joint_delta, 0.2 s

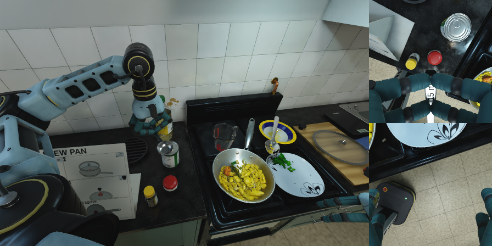R joints 58 58 -56 106 73 -90 106, 499 -260 193, 16 8 -98, 43 -90 -1, 112, tips 18 -71 128, 19 71 128, -19 71 129, -19 -71 128. L joints 83 82 -62 126 -78 107 20, 361 319 322, 0 0 -100, 91 -42 0, 0, tips 19 8 107, 19 -7 107, -19 -7 107, -19 8 107. Torso joints 858. Base. Head 33 41. Camera 126 44 661, 63 41 -66, 54 -84 0

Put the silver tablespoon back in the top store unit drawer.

R500499499498499500500500t500500500m500500500r500500500 L500500500498500499499500t500499500i500501499m500501499r500499499 B460546467 E500500
